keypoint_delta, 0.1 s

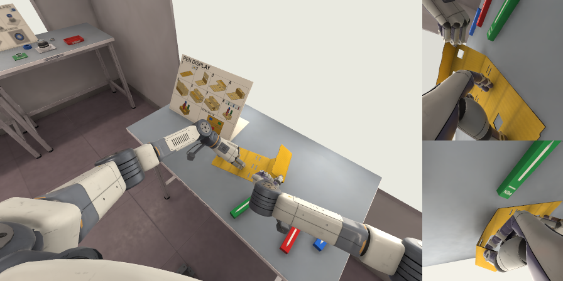R 243 616 360, 75 23 62, -49 82 29, 0, tips 15 35 124, 17 47 124, 6 43 70, -10 40 62, -21 40 56. L 92 694 494, 33 89 32, -76 5 65, 88, tips 9 5 124, 21 -98 125, 7 -98 126, -10 -41 65, -21 -40 58. Camera 1559, 0 75 66, 100 0 0

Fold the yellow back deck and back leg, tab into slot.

R483506509496472510504477504t501511497i501489496m500500497r500500497l500500498 L501517502500501496493503502t505499501i503500501m500500500r500500500l501500499
